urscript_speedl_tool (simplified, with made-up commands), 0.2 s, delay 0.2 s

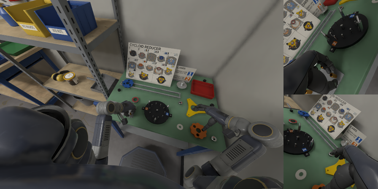R 327 515 206, -23 97 10, -23 -16 96, 96, tips 15 -12 123, 21 106 124, 4 106 125, -13 107 122, -28 104 102. L -80 612 281, 0 100 -1, -72 0 -70, 21, tips 15 -29 124, 24 -65 125, 7 -64 125, -10 -40 66, -22 -39 59. Base. Head 16 54. Camera 643, 0 81 59, 100 0 0

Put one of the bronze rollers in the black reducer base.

right: speedl(in_tool([0.000, 0.000, 0.000, 0.00, 0.00, 0.00]), a=5)
right: rq_move(0)
right: set_thumb([0.000, 0.000, 0.000])
right: set_index([0.000, 0.000, 0.000])
right: set_middle([0.000, 0.000, 0.000])
right: set_ring([0.000, 0.000, 0.000])
right: set_little([0.000, 0.000, 0.000])
left: speedl(in_tool([0.000, 0.000, 0.000, 0.00, 0.00, 0.00]), a=5)
left: rq_move(222)
left: set_thumb([-0.001, -0.017, 0.000])
left: set_index([0.000, 0.026, 0.000])
left: set_middle([0.000, 0.021, 0.000])
left: set_ring([0.000, 0.000, 0.000])
left: set_little([0.000, 0.000, 0.000])
set_base([0.000, 0.000, 0.00])
set_head([0.00, 0.00])
